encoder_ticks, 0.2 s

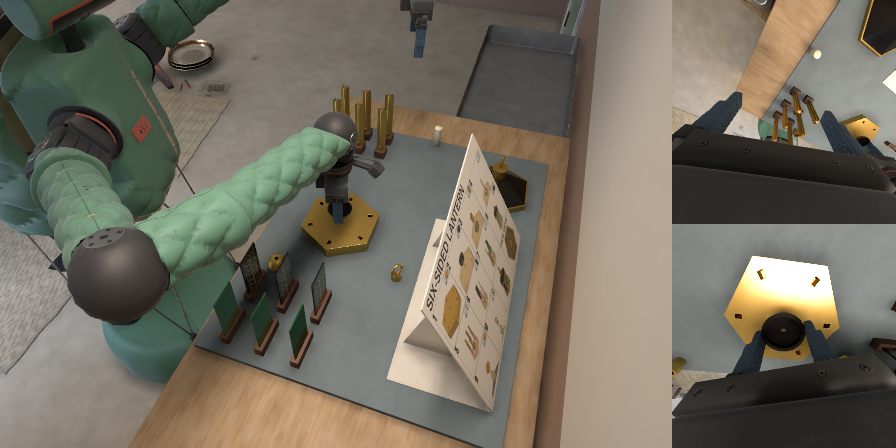R joints 126 53 -124 124 -75 75 -117, 634 -241 81, 0 0 -100, 0 -100 0, 54. L joints 114 34 -95 88 110 -98 55, 823 125 281, 0 0 -100, 0 -100 0, 110. Torso joints 491. Base. Camera 673 -1023 918, -4 66 -75, 100 2 -3
3484,2647,635,3453,1197,2902,711,54,3347,2429,962,3051,3294,929,2675,110,491,0,0,2048

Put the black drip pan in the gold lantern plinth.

3480,2647,633,3456,1192,2897,715,44,3347,2430,962,3053,3294,929,2676,110,492,0,0,2048
